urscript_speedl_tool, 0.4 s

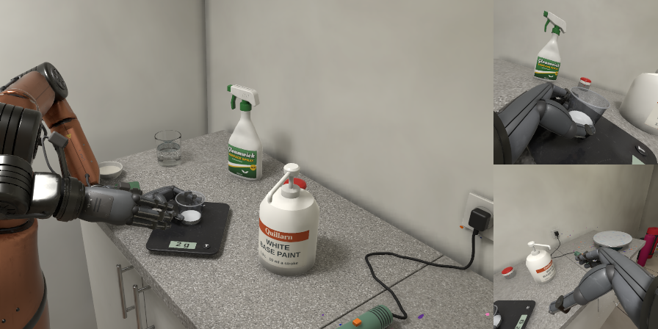R -165 437 713, 34 55 77, 92 -1 -40, 81, tips 13 -11 103, 18 88 105, 3 89 105, -11 90 102. L -136 656 1053, 85 30 -43, -50 17 -85, 57, tips 12 -8 105, 17 -80 107, 3 -75 105, -11 -74 102. Camera 1575, 1 45 89, 100 -1 0

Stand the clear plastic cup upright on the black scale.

speedl(in_tool([0.000, 0.000, 0.000, 0.00, 0.00, 0.00]), a=5) # right
rq_move(0) # right
set_thumb([0.000, 0.000, 0.000]) # right
set_index([0.000, 0.000, 0.000]) # right
set_middle([0.000, 0.000, 0.000]) # right
set_ring([0.000, 0.000, 0.000]) # right
speedl(in_tool([0.000, 0.000, 0.000, 0.00, 0.00, 0.00]), a=5) # left
rq_move(62) # left
set_thumb([0.000, 0.015, 0.000]) # left
set_index([-0.001, 0.002, 0.002]) # left
set_middle([0.000, -0.008, 0.000]) # left
set_ring([0.000, -0.008, 0.000]) # left
